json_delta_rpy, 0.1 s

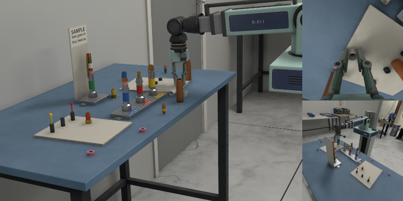R 567 -13 867, 0 0 -100, 81 59 0, 20. Camera -205 1782 1388, 43 -85 -29, -90 -44 -5

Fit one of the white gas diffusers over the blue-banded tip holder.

{"arm": {"position": {"x": -1.0, "y": 2.0, "z": 8.0}, "grip": 0.10}}
